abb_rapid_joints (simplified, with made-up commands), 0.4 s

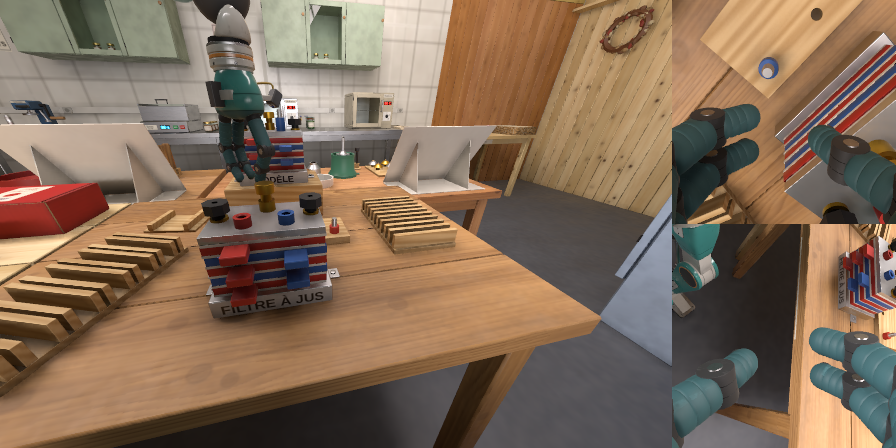R joints 33 50 20 125 -62 110 -173, 296 -223 281, -10 73 -68, 55 61 57, 30, tips 0 -24 145, 12 23 147, -12 23 146. L joints 110 82 -109 100 -72 70 -67, 464 353 162, 0 -1 -100, -17 -98 1, 28, tips 0 23 145, 12 -22 146, -12 -22 147. Torso joints 475. Base. Head 28 27. Camera 189 43 258, 79 42 -45, 47 -88 0
T_ROB_R: MoveAbsJ [32.7,50.1,20.2,124.9,-61.5,110.3,-173.3], v10, fine, tool0;
T_ROB_R: g_MoveTo 29.8;
T_ROB_R: Set_thumb [0.0,-24.2,145.3];
T_ROB_R: Set_index [11.5,22.6,146.7];
T_ROB_R: Set_middle [-11.5,22.9,146.4];
T_ROB_L: MoveAbsJ [110.0,81.7,-109.0,99.8,-72.3,69.6,-66.7], v10, fine, tool0;
T_ROB_L: g_MoveTo 27.8;
T_ROB_L: Set_thumb [0.0,22.9,145.1];
T_ROB_L: Set_index [11.5,-21.7,146.1];
T_ROB_L: Set_middle [-11.5,-22.3,146.6];
Set_torso [475.4];
Set_base [0.0,0.0,0.0];
Set_head [27.8,26.7];

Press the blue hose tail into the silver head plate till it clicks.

T_ROB_R: MoveAbsJ [32.8,50.2,20.4,125.1,-61.3,110.3,-173.1], v10, fine, tool0;
T_ROB_R: g_MoveTo 30.0;
T_ROB_R: Set_thumb [0.0,-23.7,145.3];
T_ROB_R: Set_index [11.5,22.7,146.7];
T_ROB_R: Set_middle [-11.5,22.9,146.3];
T_ROB_L: MoveAbsJ [103.1,77.8,-112.5,96.6,-75.5,59.9,-45.9], v200, fine, tool0;
T_ROB_L: g_MoveTo 27.9;
T_ROB_L: Set_thumb [0.0,23.0,145.0];
T_ROB_L: Set_middle [-11.5,-22.4,146.6];
Set_torso [474.6];
Set_head [27.6,26.5];
